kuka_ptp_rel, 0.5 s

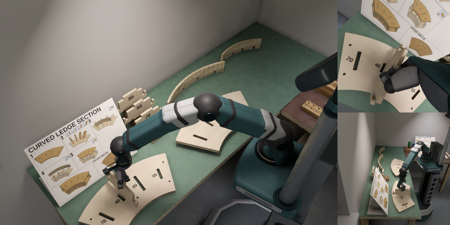R joints -38 51 76 54 62, 497 394 98, -56 23 -79, 72 -32 -61, 0, tips 43 42 81, 19 35 74, 6 36 72. Torso joints 697. Base. Camera -20 867 1322, 37 -55 -75, -84 -55 0

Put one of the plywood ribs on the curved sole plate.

PTP_REL {A1 -0.52, A2 1.27, A3 -1.61, A4 0.29, A5 -3.22}
